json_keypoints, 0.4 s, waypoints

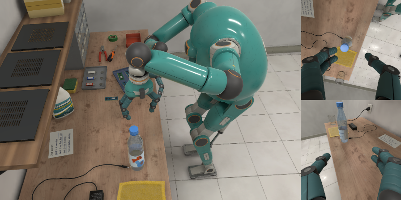R 408 260 162, 36 82 -44, 92 -39 4, 103, tips 0 -61 146, 12 60 147, -12 60 147. L 442 511 306, 3 -4 -100, -98 -21 -3, 67, tips 0 44 146, 12 -41 146, -12 -41 146. Camera 446 1161 965, -5 -73 -68, -100 8 -2
{"right": {"points": [363.8, 161.2, 214.6, 350.8, 283.8, 159.7, 464.3, 235.9, 164.4], "thumb": [0.0, -60.6, 145.8], "index": [11.5, 59.8, 146.8], "middle": [-11.5, 59.8, 146.8]}, "left": {"points": [438.1, 516.3, 426.0, 399.5, 501.9, 305.1, 485.0, 520.4, 307.3], "thumb": [0.0, 43.7, 145.8], "index": [11.5, -40.9, 146.4], "middle": [-11.5, -40.9, 146.4]}}

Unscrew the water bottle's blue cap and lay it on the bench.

{"right": {"points": [377.1, 207.2, 185.4, 364.6, 331.3, 133.7, 477.7, 281.3, 134.3], "thumb": [0.0, -60.7, 145.7], "index": [11.5, 60.5, 146.6], "middle": [-11.5, 60.5, 146.6]}, "left": {"points": [463.7, 523.3, 399.1, 419.5, 519.5, 278.9, 508.9, 529.0, 279.3], "thumb": [0.0, 43.7, 145.7], "index": [11.5, -43.4, 146.7], "middle": [-11.5, -43.4, 146.7]}}
